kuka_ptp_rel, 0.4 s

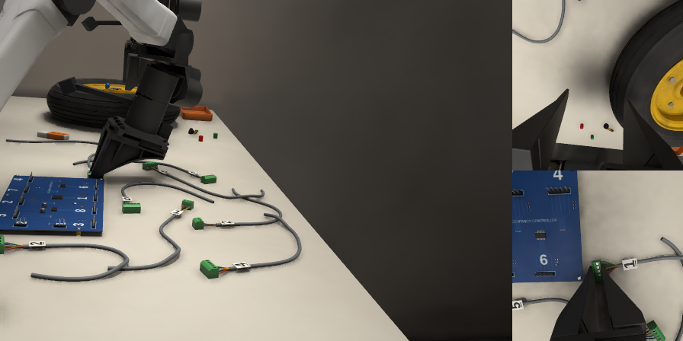R joints 39 41 78 74 77 36, 294 -32 819, -30 4 -95, -1 100 4, 13. L joints 3 26 73 83 93 -3, 397 297 923, -2 6 -100, 10 99 5, 75. Camera 147 -1072 1109, 37 89 -25, 93 -36 11

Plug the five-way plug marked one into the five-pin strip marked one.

R: PTP_REL {A1 -0.03, A2 -0.32, A3 -0.07, A4 0.91, A5 -0.23, A6 0.87}
R: GRIP(1.5)
